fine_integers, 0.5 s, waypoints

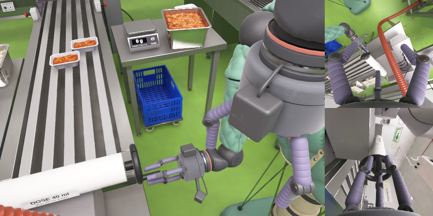R 657 18 1046, 99 11 0, -7 64 77, 31. L 528 219 1385, 0 0 -100, 0 100 0, 102. Camera 666 369 1641, -10 -71 -69, -99 17 -3
65651,1754,104566,6012,15080,7680,3141,52837,21858,138516,-10,-31398,18,10200

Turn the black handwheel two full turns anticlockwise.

65744,1675,104195,6014,15088,7679,863,52828,21859,138518,-10,-31407,6,10200
